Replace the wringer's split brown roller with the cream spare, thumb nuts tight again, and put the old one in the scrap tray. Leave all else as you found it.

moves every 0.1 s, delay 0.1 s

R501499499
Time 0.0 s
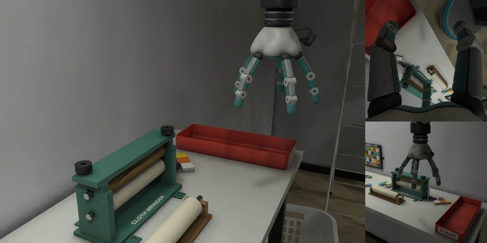C518 R547547435500600500457500410158t500410647i585472647m553573647r447573647l415472647e591415376

R497500499500510500500t500504500i496501500m498497500r502497500l504501500
R490500500500527500500t500507500i493502500m496494500r504494500l507502500
R484500500500539500500t500510500i491503500m494492500r506492500l509503500
R481501499500544500500t500510500i490503500m494492500r506492500l510503500
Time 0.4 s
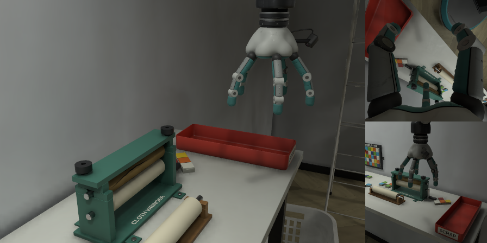C518 R544547436500600500434500425153t500416647i580474647m550568647r450568647l420474647e590415376

R481501499500547500500t500509500i490503500m494492500r506492500l510503500
R481501499500548500500t500506500i490504500m494491500r506491500l510504500
R481500500500547501500t500505500i490504500m494491500r506491500l510504500
R481501500500547501500t500505500i490504500m494491500r506491500l510504500
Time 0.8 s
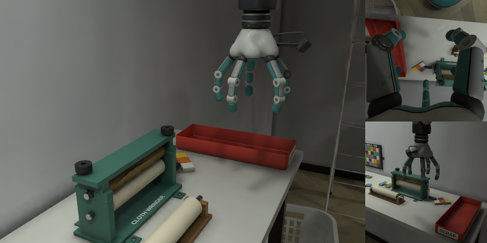C518 R535548435501600500401500486129t500426647i568478647m542558647r458558647l432478647e585418378

R481501500500547500500t500507500i490503500m493491500r507491500l510503500
R481501500500547500500t500507500i489503500m493491500r507491500l511503500
R481501499500548500500t500508500i489503500m493491500r507491500l511503500
R482501499500548500500t500508500i489503500m493491500r507491500l511503500
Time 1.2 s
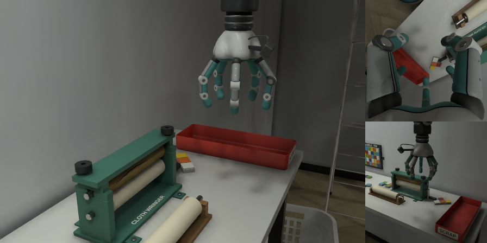C518 R526549435500600500417500555106t500434647i556482647m534547647r466547647l444482647e580420379

R481501499501547500500t500509500i489504500m493491500r507491500l511504500
R481500500501547501500t500509500i489504500m493490500r507491500l511504500
R481501500500547501500t500509500i489504500m493490500r507490500l511504500
R481501500500548501500t500510500i489504500m493490500r507490500l511504500
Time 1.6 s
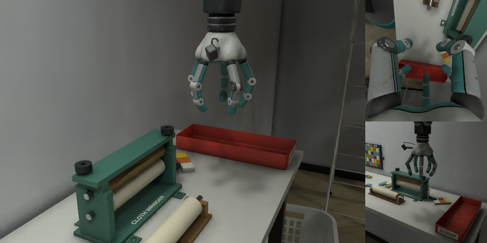C518 R517550435500600500474500597081t500445647i543486647m526537647r473537647l457486647e576423380

R481501500500549500500t500510500i494502500m497495500r503495500l506502500
R481500499500549500500t500511500i494502500m497495500r503495500l506502500
R480501499500549500500t500511500
R480501500500549501500t500502499i497501499m498498499r502498499l503501499
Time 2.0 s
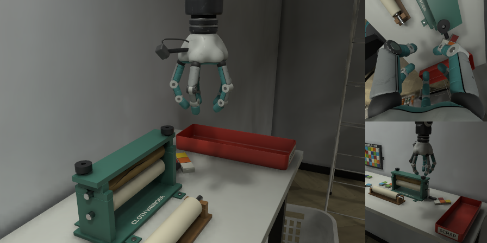C518 R508550435501600500546500589061t500458647i534489647m521529647r478529647l466489647e571427381

R480501500501550501500t500513495i481506492m488484492r512484492l518506492
R480500500501550500500t500503500i499500500m499500500r501500500l501500500
R481501499500550500500t500505499i494502498m496495498r504495498l506502498
R480501499500549501500t500498502i509497503m506508503r494507503l491497503
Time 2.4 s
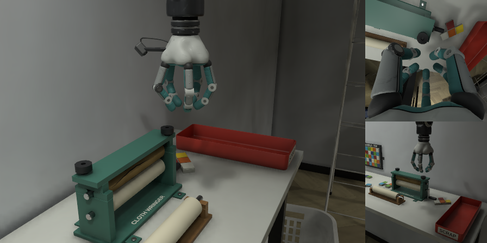C518 R498551435501600500595499532042t500467645i525492644m516522644r484522644l474492644e566432382

R481501500500548501500t500500501m504505502r496505502l494498502
R484501500500543500500
R487500500500535500500
R493500500500520500500
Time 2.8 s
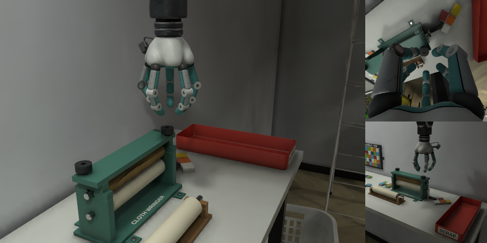C518 R490552435500600500594500466052t500466647i532490646m520527647r480527647l468490647e561436383

R498499500
hold
hold
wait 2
R502499500
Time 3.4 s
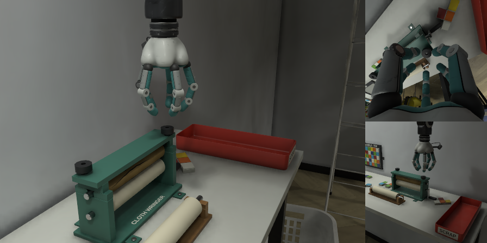C518 R489552435500600500589500455052t500466647i532490646m520527647r480528647l468490647e560438383

R503498500
hold
hold
hold
R501507500500501500500
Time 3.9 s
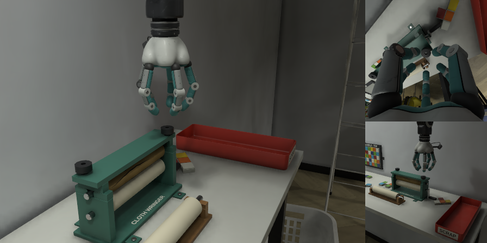C518 R489552435500600500590500455052t500466647i532490646m520527647r480528647l468490647e560437383

R502516500
R502522500
R502523500
R502519500
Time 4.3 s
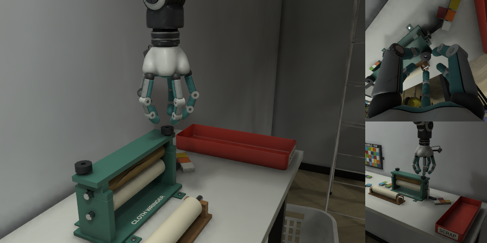C518 R489558435501600500589499455052t500466647i532490646m520527647r480528647l468490647e558440384

R501513500
R501506500
hold
R501499500
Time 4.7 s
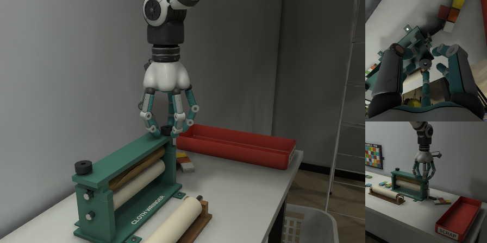C518 R489565435501600500589499455052t500466647i532490646m520527647r480528647l468490647e557443386

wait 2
R501499500500500501500t500503500i497501500m498497500r502497500l504501500
Rt500507500i494502500m496494500r504494500l507502500
Rt500510500i491503500m494491500r506492500l510503500
Rt500511500i490503500m493490500r507490500l511504500
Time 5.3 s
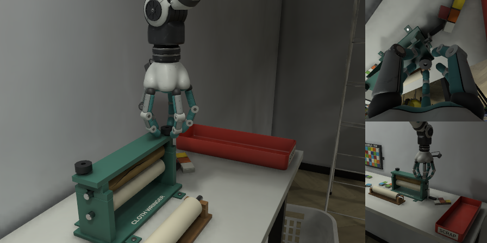C518 R489565435500600500589500455047t500469647i530490646m518525647r481525647l470490647e557443386

R500499499t500505500i490503500m496495500r504495500l506502500
R500499499501499500500t500505500i495501500m496495499r504495499l506502499
Rt500501500i499500500m499498499r501498499l502501499
R501499500500497500500t500509496i491503495m492489494r508489494l512504494
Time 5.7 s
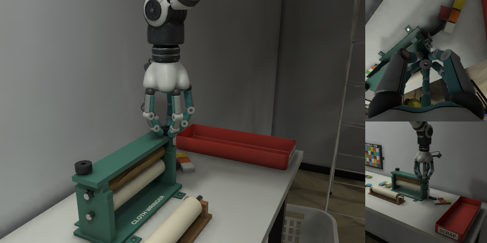C518 R489565435500600500589500455028t500478647i520494647m513518647r487518647l479493647e557443385

R501499500500486500500t500516491i480506487m486481486r514481487l522507487
R501499500500473500500t500520488i475508483m483477481r517477482l527509482
R501498500500462500500i477507485m484477482r516478483l525509483
R501498501500454500500t500519488i476508484m484477482r516478482l526510482
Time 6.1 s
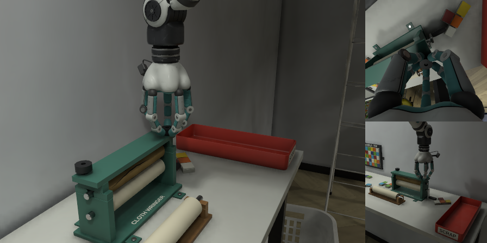C518 R489565435500600500597500475023t500480646i518494645m511516646r489516646l482494646e557443385

R501498501500450500500
R501498500500449500500
R501498500500449500500
R501498500500449500500i476507484m485476482
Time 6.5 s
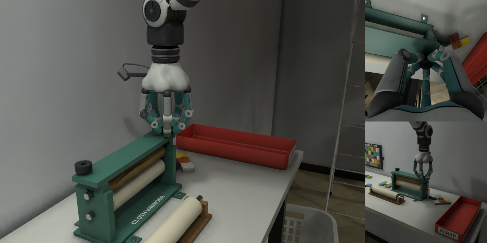C518 R489565435500600500588500547023t500480646i518494645m511516646r489516646l482494646e556443385

R501498500500450501500
R501498501500450501500
R501498501500449500500
R501498500500449500500
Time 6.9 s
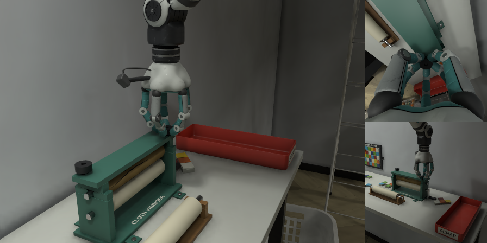C518 R489565435499600500531500595023t500480646i518494645m511516646r489516646l482494646e557443386

R501498500500450500500
R501498500500450500500
R501498500500449500500m485476481r514477482l525511482
R501498500500449500500
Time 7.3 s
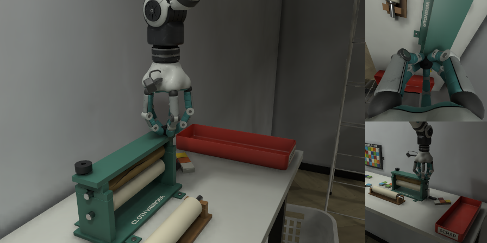C518 R489565435500600500456500590023t500480646i518494645m511516646r489516646l482494646e557443386

R501498500500449500500
R501497500500449500500
R501497500500450500500
R501498500500450500500
